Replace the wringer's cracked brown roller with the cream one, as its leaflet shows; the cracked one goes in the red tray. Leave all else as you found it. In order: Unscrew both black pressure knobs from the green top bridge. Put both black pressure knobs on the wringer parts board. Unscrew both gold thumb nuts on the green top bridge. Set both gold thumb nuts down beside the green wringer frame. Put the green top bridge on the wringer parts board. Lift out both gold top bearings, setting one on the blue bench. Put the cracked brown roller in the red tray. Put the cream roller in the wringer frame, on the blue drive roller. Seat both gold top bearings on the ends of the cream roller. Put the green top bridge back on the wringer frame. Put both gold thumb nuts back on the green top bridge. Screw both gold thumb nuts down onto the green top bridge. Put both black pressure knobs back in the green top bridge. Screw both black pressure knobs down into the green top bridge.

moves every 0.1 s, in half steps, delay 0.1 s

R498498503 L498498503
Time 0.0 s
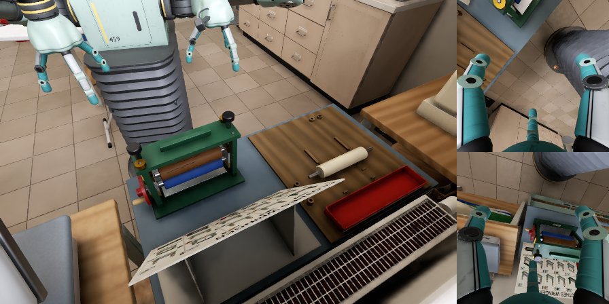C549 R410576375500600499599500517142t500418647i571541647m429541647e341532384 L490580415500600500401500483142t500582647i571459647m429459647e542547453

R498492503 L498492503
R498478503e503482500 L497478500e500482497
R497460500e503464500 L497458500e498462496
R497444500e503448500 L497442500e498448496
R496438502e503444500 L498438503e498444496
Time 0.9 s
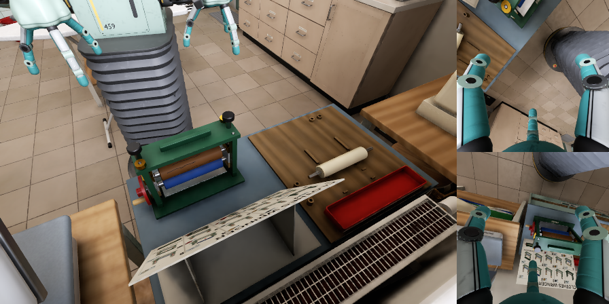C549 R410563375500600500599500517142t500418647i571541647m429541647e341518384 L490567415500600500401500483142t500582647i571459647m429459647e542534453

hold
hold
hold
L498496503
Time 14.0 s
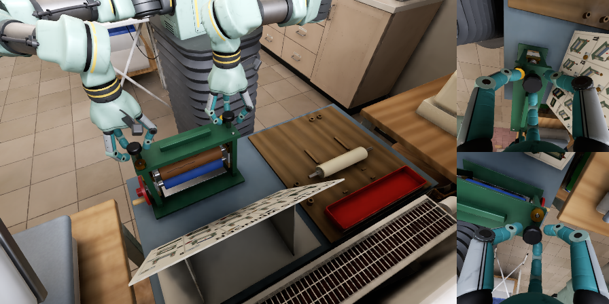C549 R442599344500600500400500494037t500472646i521517645m485518644e378542375 L498600372500600500582500442045t500531647i526485646m474485646e551543419

R502496504502646501500m500497499e505502496 L502498504500648500500
R502496504502648501500 L501498506500648500500
R503494502502648501500 L500494503500646500500
R502498501499648502500m500497500 L500496503500646500500e494484501
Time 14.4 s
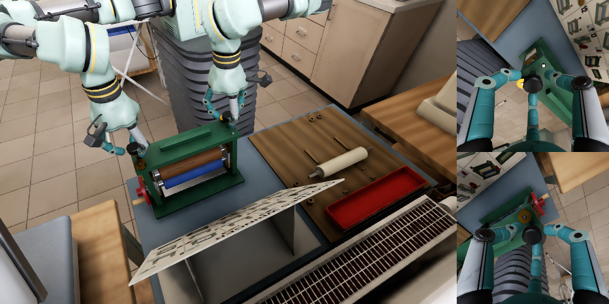C549 R442599344500600500431500572037t500472646i521517645m485518643e378543375 L498600372500600500509500400045t500531647i526485646m474485646e550539419

R502498501499648502500 L500498503500648500500
R502498501499648502500 L500498503502648501500e494492501
R500498503502648501500m501497500 L500498503500648500500
R500498503502648501500 L500498503499648502500
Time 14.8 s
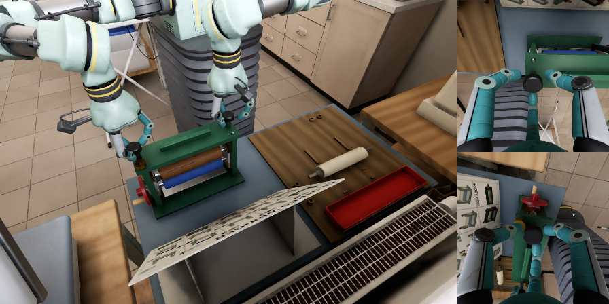C549 R442599344500600500510500600037t500472646i521517645m484518644e379544375 L498600372500600500430501429045t500531647i526485646m474485646e550536420

R499496502500648500500m502497500 L500496503499648502500
R499496502500648500500 L502496504500646500500
R500496503500646500500 L500496503500646500500e494492501
R500496503502646501500 L499498504500648500500
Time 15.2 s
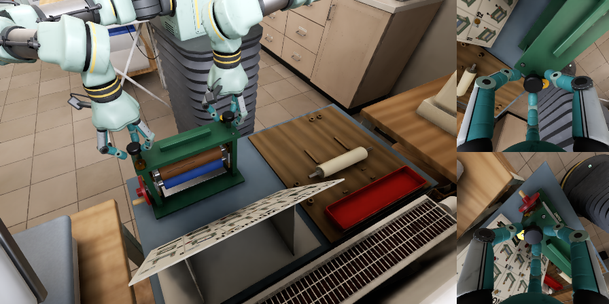C549 R442599344500600500582500557036t500472646i521517645m485517644e378546375 L498600372500600500400500507045t500531647i526485646m474485646e549533420

R500496503502644501500m501498499e505504496 L500498503500644500500
R499498504502610501500 L500498503500608500500
L500496503500562500500
R499496504500524500500
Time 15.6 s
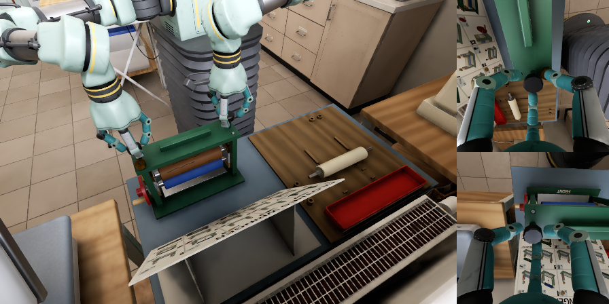C549 R442599344500600500599500485036t500472646i521517645m486517644e379547374 L498600372500600500432500573045t500531647i526485646m474485646e549532420

hold
hold
hold
Rt500505500i499494501m492495502 Lt500492499i495503500m505503500
Rt500500501i503497501m494494502 Lt500488499i490506500m510506500
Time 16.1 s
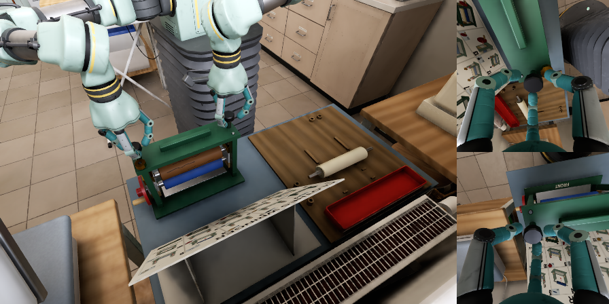C549 R442599344500600500598500480036t500472646i521517645m485517644e379547374 L498600372500600500436500577045t500530647i526485646m474485646e549531420

Rt500503499i496494498m501492499 Lt500498500i498501500m502501500
Rt500510496i487492494m514490494 Lt500495498i493504497m507504497
Rt500516494i481489491m520488490 L502498504t500489495i487507493m513507493
Rt500513495 Lt500485493i482510490m518511490
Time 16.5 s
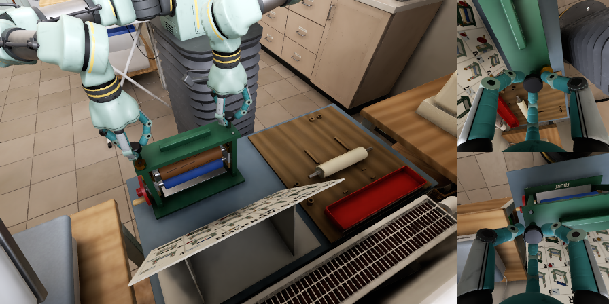C549 R442599344500600500598500480029t500477645i520511645m481511645e379547374 L498600372500600500436500577031t500524646i520489646m480488646e549532420

R500496503500482500500 L502496504500482500500t500487494i485509492m515509492
R500496503498438499500 L502496504500438500500t500491496i490506495m510506495
R500496503498396499500t500511495m519490490 L500496503500396500500t500492497
R500496503498368499500 L500496503500368500500
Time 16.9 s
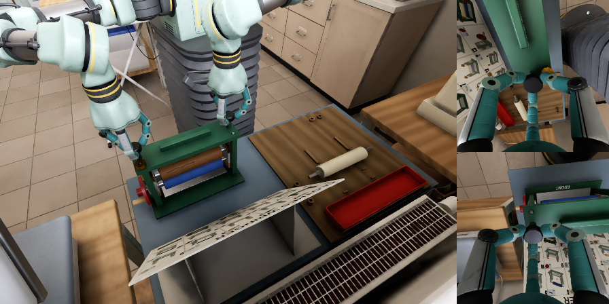C549 R442599344501600500600499499028t500478645i520511645m482510645e378547375 L498600372500600501423500563029t500522645i520489645m481488645e549532420

R500496503498358499500 L500496503500358500500t500491496i488506495m511507495
R500496503500356500500e504488498 L500496503500356500500t500489495i486507493m513508493e501522496
R500496503498356499500 L500496503500356500500t500487494i484508492m514509492
R500496503498354499500 L500496503498354499500t500486494i483508492m516510492
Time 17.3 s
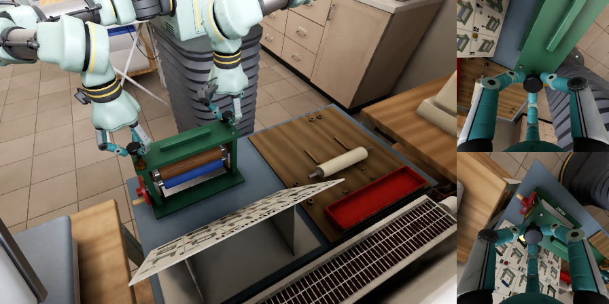C549 R442599344500600501569499572028t500478645i520511645m481510645e379545375 L498600372500600501401500487029t500522645i519489645m481489645e550535420

R500496503498354499500 L500496503498354499500t500487494
R499496502498354499500 L500496503500354500500
R499496502498356499500 L500496503500354500500e498526496
R499496502498356499500e503488500 L500496503500354500500
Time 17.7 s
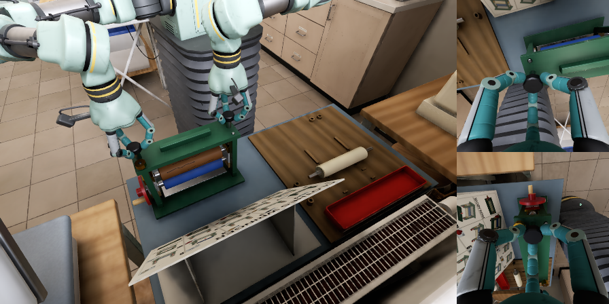C549 R442599344500600500491500600028t500478645i519512645m481510645e378544375 L498600372500600500445500417028t500522645i519489645m481489645e550538419

R499496502498354499500 L500496503500356500500
R499496502498354499500 L500496503500356500500
R502496501498354499500m521491489 L500496503500356500500
R502496501498354499500 L500496503501354498500
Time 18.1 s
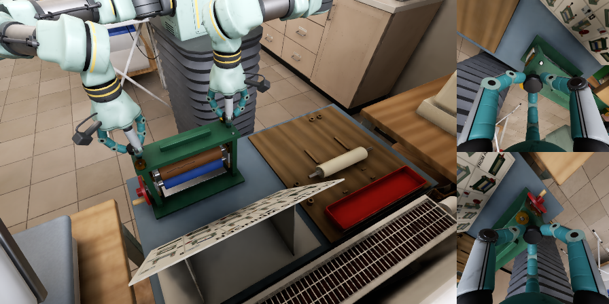C549 R442599344500600500419500559028t500478645i519511645m481510646e378542375 L498600372500600500526500403028t500522645i519489645m481488645e551543419

R502496501498354499500 L500496503501354498500e491532495
R502496501498354499500e504490498 L500496503500354500500
R502496501498356499500 L500496503500356500500
R502496501498356499500 L500496503500356500500
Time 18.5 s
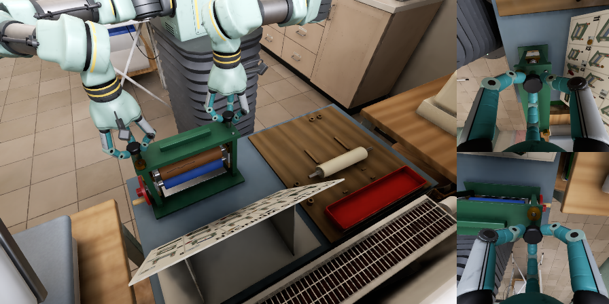C549 R442599344500600500403500478028t500478645i519511645m481510645e379541375 L498600372500600500590500456028t500522645i519489645m481488645e550548419

R502498501498354499500m521492489 L500496503500354500500
R502496501498354499500 L500496503500354500500e490534497
R502496501498354499500e503486500 L500496503501354498500
R502496501498354499500 L500496503501356498500
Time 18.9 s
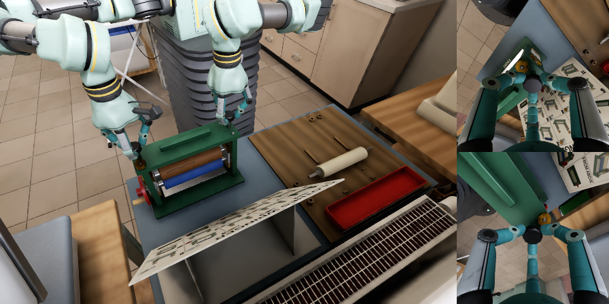C549 R442599344500600500452500412028t500478645i519511645m481510645e379540375 L498600372499600500592500539028t500522645i519489645m481488645e550553418

R502496501500372500500 L500496503500372500500
R500496503500416500500 L500496503500416500500
Lt500488495i484508492m513510492
Rm521493490 Lt500492497i489505495m509507495
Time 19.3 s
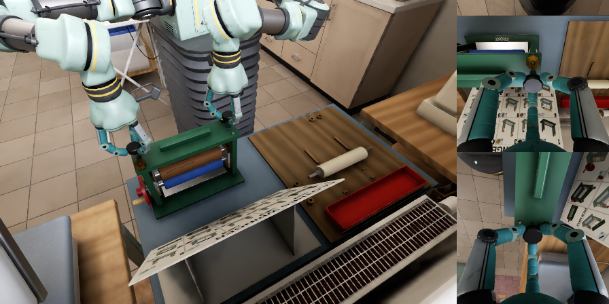C549 R442599344500600500517500401028t500477645i519511645m481510645e379538375 L498599372500600501549500587028t500522645i519489645m481489645e548557418

hold
hold
R502496501500502500500t500510496i485493493m517493492 L502496504498504499500t500493497i490504496m508506496
R502496501500514500500t500504498i494497497m508497497 L502496504498514499500t500497499i496502499m504503499
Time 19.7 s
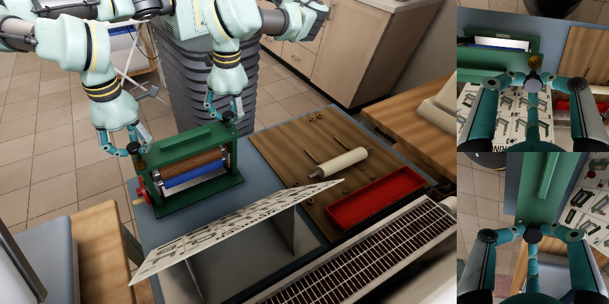C549 R442599344500600500519500402028t500478645i520511645m482510645e379538375 L498599372500600501547500588029t500523646i519489645m481489645e548556418

R502496504500554500500t500499500i501500500m499500500 L502496504500554500500t500501500i501500500m500499500
R502498504500596500500t500498500i501501500m498501500 L502496504500596500500t500502500i502499500m499499500
R502498504500628500500t500498500i502502500m497501500 L502498504500626500500t500503500i503499500m498498500
R500498503502640501500t500497500i502502500m497501500 L502498504500640500500t500504500i503499500m497498500
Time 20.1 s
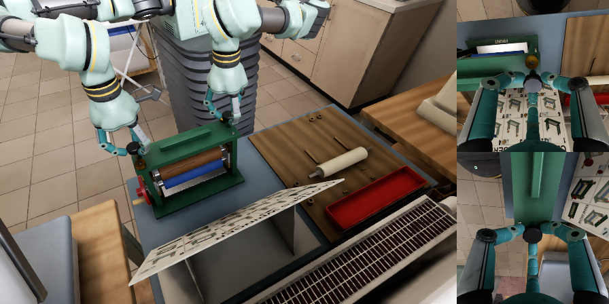C549 R442599344500600500484500401033t500475645i521511645m480512646e379539375 L498599372500600500574500567033t500525646i521488646m479488646e549553418

R500496503502642501500 L500498503500642500500t500503500m498499500
R500496503500644500500t500499500 L500496503500644500500t500502500i503499500m498499500
R499498504499644502500t500499500i502501500m498502500e501506498 L500496503499644502500t500502500i503498500m498499500
R499498504499644502500t500498501i502502501m497502501 L499496504502644501500t500502501i502498501m498498501
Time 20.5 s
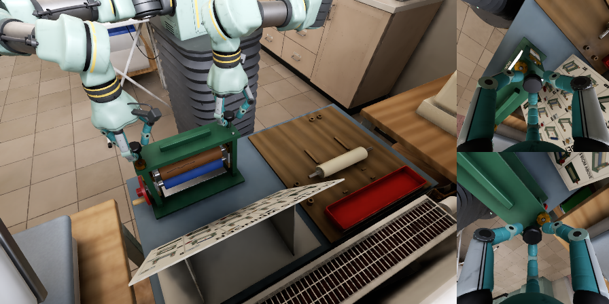C549 R442599344501600500416501446038t500473645i523513645m477513646e378541375 L498599372500600500599500490039t500528646i524487646m476486646e550547419

R500496503502644501500i502502501 L500498503502644501500i502499501m498499501
R502496504502644501500t500498501i502502501 L500498503500644500500
R500496503502644501500m499501500 L500498503499644502500
R500496503500644500500m499501500 L500496503499644502500
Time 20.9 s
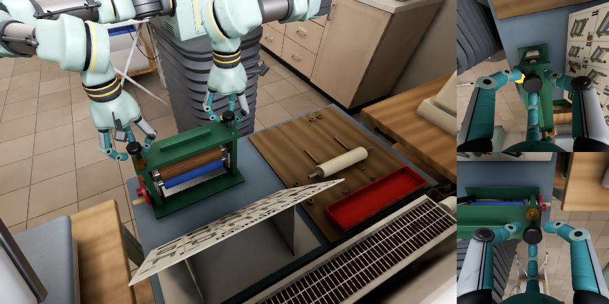C549 R442599344500600500404500527043t500470646i526515646m475514647e379542375 L498599372500600501558500419044t500530647i526485647m474485647e550541419

R500496503499644502500e501502498 L501496506499644502500e497484500
R500496503499644502500 L502496504500644500500
R500498503502644501500 L501498506500644500500i500499500m499499500e497494500
R502496504502644501500 L500498503500644500500
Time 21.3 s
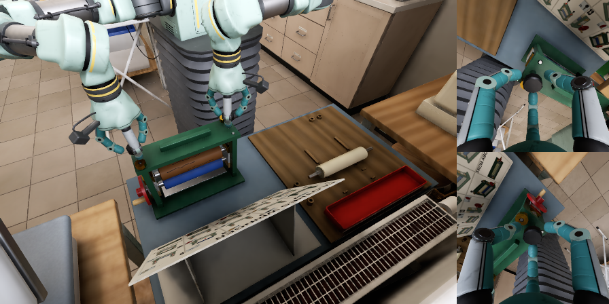C549 R442599344500600500456500590044t500470646i526515646m474515647e378543375 L498599372500600500478500403044t500530647i526485647m474485647e550538419

R500498503502644501500 L500498503499644502500
R500496503499644502500 L500498503499644502500
R500498503499644502500 L500496503499644502500
R502496504500644500500 L500496503500644500500
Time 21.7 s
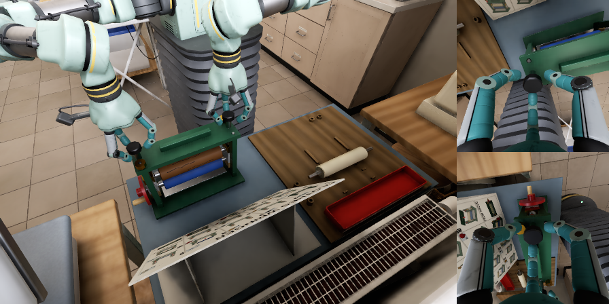C549 R442599344500600500538500593044t500470646i526515646m474515647e378545375 L498599372500600500412500452045t500530647i526485647m473485647e550535420

R500496503500644500500 L500496503500644500500e490490500
R500496503500644500500 L500498503500644500500
R500498503502644501500e505506496 L502498504500644500500
R500496503502636501500 L502496504499636502500
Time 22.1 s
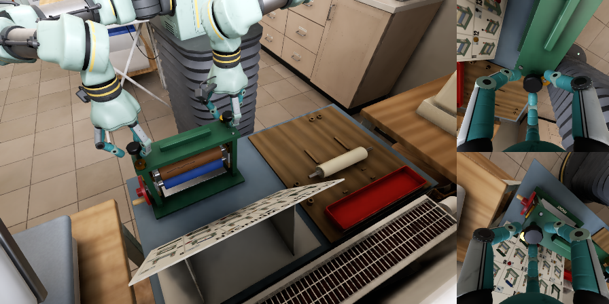C549 R442599344500600500594500533044t500470646i526515646m474515647e379546375 L498600372500600501406500534045t500530647i526484647m473485647e549532420

R500498503502598501500 L502496504499596502500
R500498503500552500500 L502498504500552500500
L500498503500518500500
R500496503
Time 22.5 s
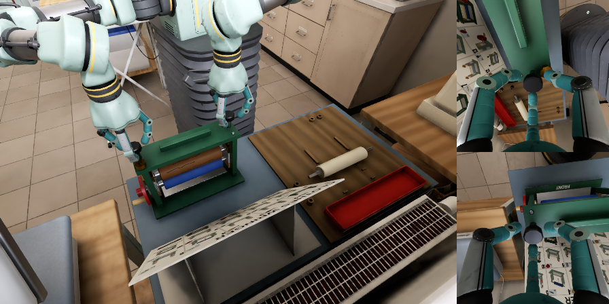C549 R442599344500600500598500481044t500470646i526515646m474515647e379547374 L498599372500600500436500577045t500530647i526484647m473485647e549531420

hold
hold
Rt500508500i493496500m507496500 Lt500491500i493505500m507504500
Rt500502499i498499499m502499499 Lt500497499i497502499m502502499
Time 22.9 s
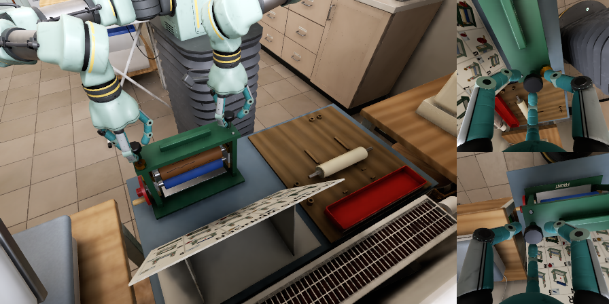C549 R442599344500600500598500480042t500472647i525514647m475514647e379547374 L498599372500600500436500577042t500528647i525485647m475485647e549531420

Rt500507498i491495497m509495497 Lt500492497i490506496m509506496
Rt500504500i496498500m504498500 Lt500495500i496502500m504502500
Rt500502501i498499501m502499501 Lt500499501i498501501m502501501
Rt500499500i498499500m501499500 Lt500499499i497502499m502501500
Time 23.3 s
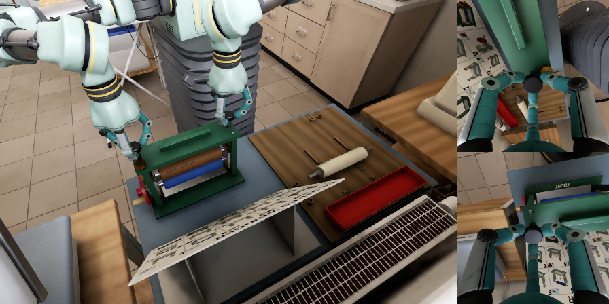C549 R442599344500600500598500480032t500477646i521512646m480512646e379547374 L498599372500600500436500577031t500523647i520488646m479488646e549531420

Rt500506497i490494495m510494495 Lt500492496i489507494m510506495
Rt500513494i483490491m517490491 Lt500486493i482511490m517510490
R500498503500476500500t500514494i482490490m518490490 L500498503500474500500t500486494
R500496503500430500500 L501496506500430500500
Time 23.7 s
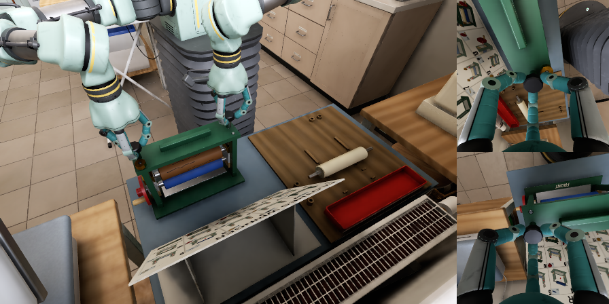C549 R442599344500600500599500483029t500478645i519511645m481511645e379547374 L498599372500600500434500575028t500523645i519489645m481489645e549531420

R500496503498388499500 L499496504500388500500m515509492
R500496503498364499500t500507497i489493495m511494495 L499496504500364500500
R500496503498358499500t500508496i488492494m512494494 L500496503500356500500e499524494
R500496503498356499500t500510496i486491493m514492493 L500496503500356500500
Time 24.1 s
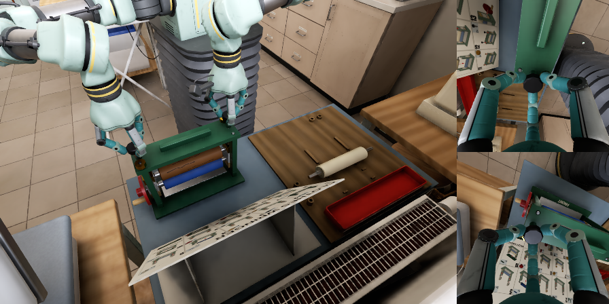C549 R442599344500600500586500551029t500478645i519512645m481511645e378546375 L498599372500600500401500514028t500522645i519489645m481489645e549533420

R500496503498356499500t500512495i484490492m516491492e503486500 L500496503500356500500
R500496503498354499500i483489491m517491491 L500496503501356498500
R500496503498354499500 L500496503501354498500
R500496503500354500500i484489491 L500496503501354498500
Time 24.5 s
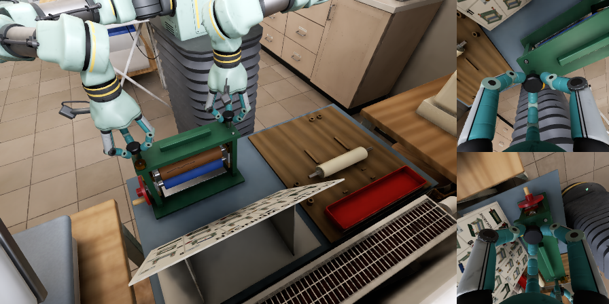C549 R442599344501600500518500598028t500478645i519512645m481511645e378544375 L498599372500600501424500435028t500522645i519489645m481489645e550536420

R500496503498354499500 L500496503498354499500
R500496503498354499500 L500496503498354499500
R500496503498356499500 L500496503500354500500e496528495
R500496503498356499500 L500496503500354500500
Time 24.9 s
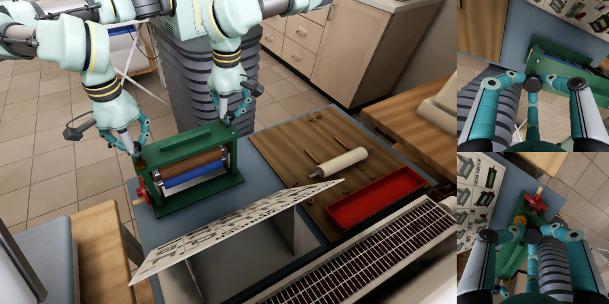C549 R442599344500600500438500579028t500478645i519512645m481511645e378543375 L498599372500600500499500400028t500522645i519489645m481489645e550540419

R500496503498354499500e503484500 L500496503500356500500
R500496503498354499500 L500496503500356500500
R500496503498354499500 L500496503500356500500e497532498
R502496501498356499500 L500496503500354500500
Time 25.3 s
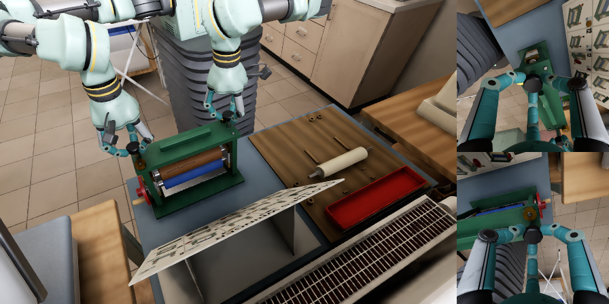C549 R442599344500600500400500505028t500478645i519511645m481510645e378541375 L498599372500600500574500433028t500522645i519489645m481489645e551544419

R502496501498354499500 L500496503500354500500
R502496501498354499500 L500496503500354500500
R500496503498354499500 L500496503500354500500
R500496503500356500500i485489492m518492491 L500496503500356500500e491534498
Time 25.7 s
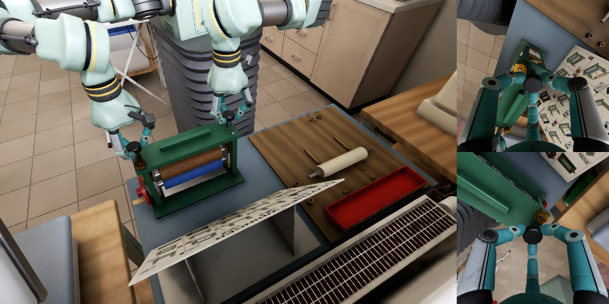C549 R442599344500600500430500428028t500478645i519511645m481510645e378540375 L498599372500600500599500512028t500522645i519489645m481489645e550550419

R500496503500356500500e504490498 L502496504500356500500
R500496503498354499500 L502496504500356500500
R502496501498380499500 L502496504500380500500
R500496503498424499500 L500498503500424500500
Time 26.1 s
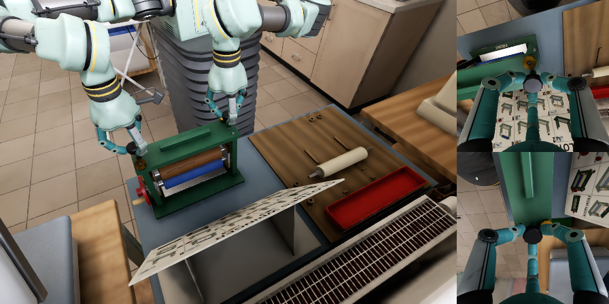C549 R442599344500600500505500400028t500477645i519511645m481510645e378539375 L498599372500600500559500581028t500522645i519489645m481489645e549555418

hold
hold
Lm514511492
hold
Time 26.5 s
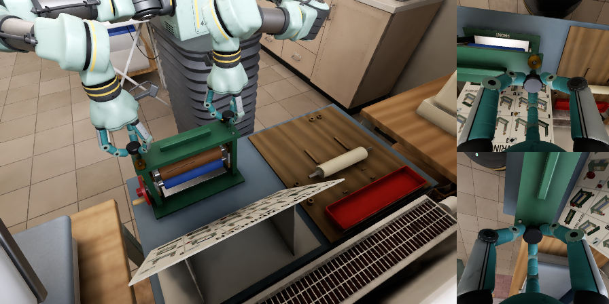C549 R442599344500600500520500402028t500477645i519511645m481511645e378539375 L498599372500600500546500589028t500522645i519489645m481489645e549556418

Rt500510496i488492494m513494494 L502496504t500490496i487508494m511508495
R500496503500504500500t500503498i496497498m505498498 L502496504500504500500t500497498i495503498m504502498
R500496503500516500500t500499500i501500500m499500500 L502496504500516500500t500501500i501500500m500499500
R502496504500554500500t500498500i502501500m498501500 L502498504500554500500t500502500i502499500m499499500
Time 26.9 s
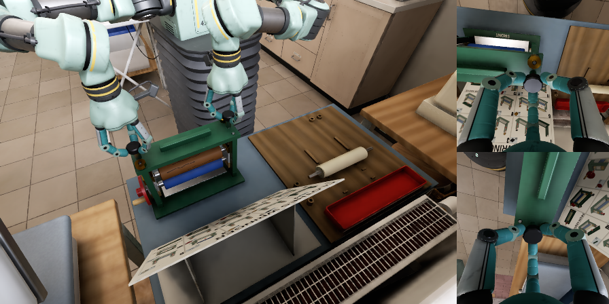C549 R442599344500600500517500401031t500476645i521511645m481511645e378539375 L498599372500600501549500587030t500524645i520488646m480489645e549555418

R502496504502596501500t500497500i502502500m497502500 L502498504500596500500t500503500i503499500m498498500
R502498504502626501500t500497500i502502500m497502500 L500498503500626500500t500503500i503499500m497498500
R500498503502640501500i502502500m498501500 L500496503499640502500
R499498502499644502500t500498500i503502500m497501500e501504498 L500496503499642502500t500502500i503499500m498499500
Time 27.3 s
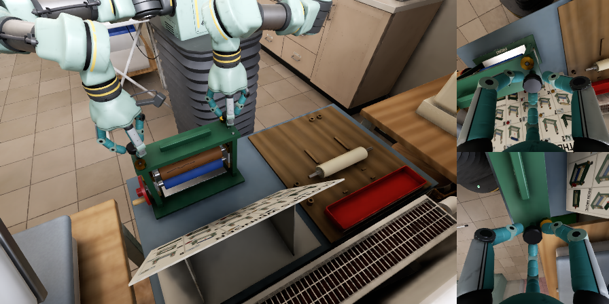C549 R442599344500600500455501411038t500473646i523513646m477513646e379540375 L498599372500600501591500541037t500527646i523487646m477487645e550551418

R499496502499644502500t500498501i503502501m497502501 L499496504499644502500t500502501i503499501m498499501
R499496504500644500500t500498501 L499496504500644500500t500503501i502498501m498499501
R502496504500644500500 L499498504500644500500i502499501m498499501
R501498506502644501500t500499500m499501500 L500498503500644500500i501499500
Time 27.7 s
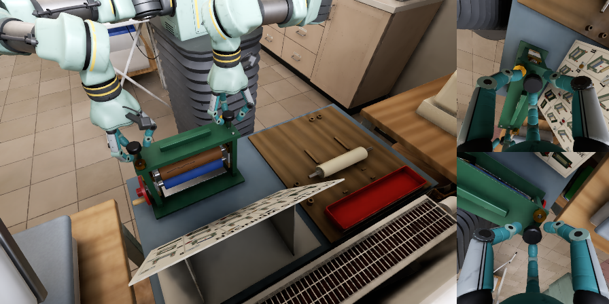C549 R442599344500600500403500475043t500470647i526514646m475515646e378541375 L498599372500600501591500459043t500530647i525485647m475486646e550545419

R500496503502644501500i501501500 L500498503499644502500m498499500
R500496503502644501500 L502496504499644502500
R500496503500644500500e505504496 L502496504499644502500
R500496503499644502500 L500496503500644500500
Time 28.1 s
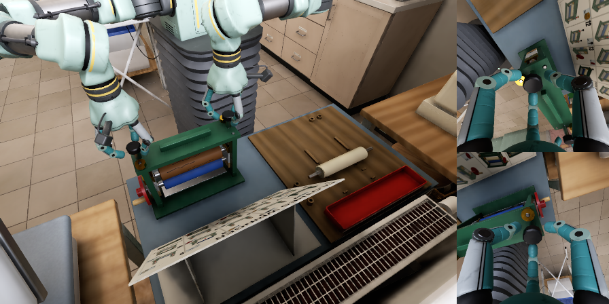C549 R442599344500600500417500555045t500470646i526515646m474515646e378543375 L498599372500600500530501405045t500530647i526485646m474485646e551540419

R500498503499644502500 L500496503500644500500e494488501
R500498503502644501500 L500498503500644500500
R500498503502644501500 L500498503499644502500
R500496503502644501500 L500498503499644502500e493488499
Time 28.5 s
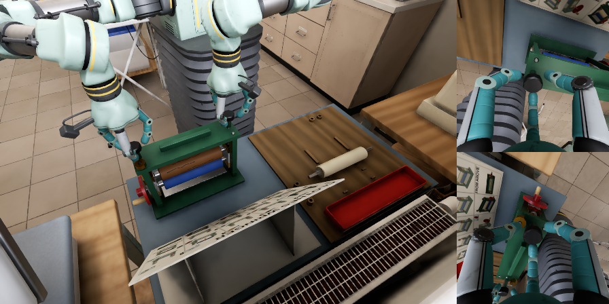C549 R442599344500600500486500599045t500470646i527515646m474515646e378543375 L498599372500600501448501414045t500530647i526485646m473485646e550537420

R500496503500644500500 L502496504499644502500
R502496504500644500500 L502498504500644500500
R502496504502644501500 L502496504500644500500
R500496503500644503500e506506495 L499498504500644500500
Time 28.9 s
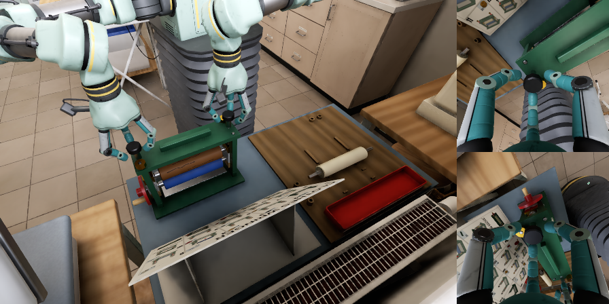C549 R442599344501600500565499576045t500470646i527515646m474515646e378545375 L498599372500600501402500482045t500530647i526485646m473485646e549533420

R500498503500644503500 L499496504499644502500
R500498503500644500500 L500498503499644502500
R502498504500636500500 L500496503499636502500e496496499
R500496503500598500500 L500498503500596500500
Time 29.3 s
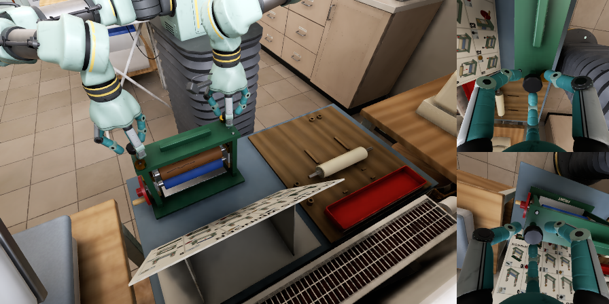C549 R442599344500600500600500503045t500470646i527515646m474515646e378547375 L498599372500600500421500561045t500530647i526485646m473485646e549531420

L500496503500552500500
L502498504
hold
hold
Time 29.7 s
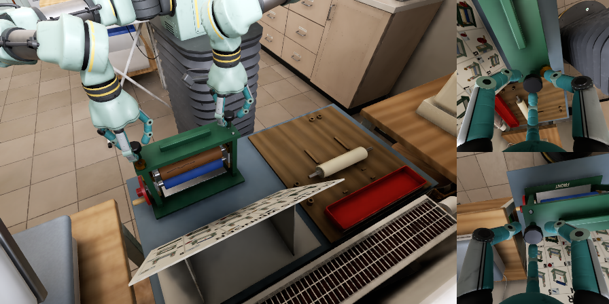C549 R442599344500600500598500480045t500470646i527515646m474515646e379547374 L498599372500600500437500577045t500530647i526485646m473485646e549531420

hold
Rt500508500i493496500m506496500 Lt500492500i493504500m507504500
Rt500502500i498499500m501499500 Lt500489500i490506500m510505500
Rt500506498i491495497m508495497 Lt500495500i496502500m504502500
Rt500505500i496498500m504498500 Lt500496498i494503497m505503498
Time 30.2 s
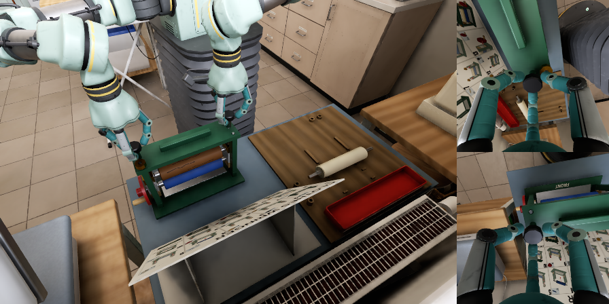C549 R442599344500600500598500480036t500474646i522513646m478513646e379547374 L498599372500600500437500577031t500523647i521488647m480488647e549531420

Rt500503501m502499501 Lt500490495i487508493m511507494
Rt500498501i500500501m499501501 Lt500484492i480512489m518511490
Rt500504497i492495496m507496496 Lt500487495i484510492m515508493
Rt500511495i485491492m514492493 Lt500490496i488508494m511506495
R500498503500476500500t500510496i487492493m512493494 L500496503500474500500
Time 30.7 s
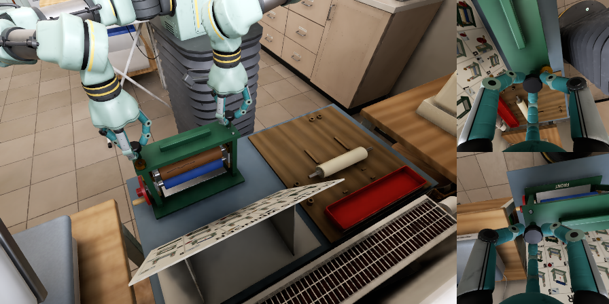C549 R442599344500600500598500480030t500477646i520511646m480511645e379547374 L498599372500600500436500577028t500522646i519489646m481489645e549531420

R500496503500430500500t500508497i488493494 L500496503500428500500
R500494503498388499500 L500496503500388500500
R500494503498364499500e503486500 L500494503500364500500
R500494503498358499500t500509496i487492493m512494494 L500494503500358500500i486508493m511508494
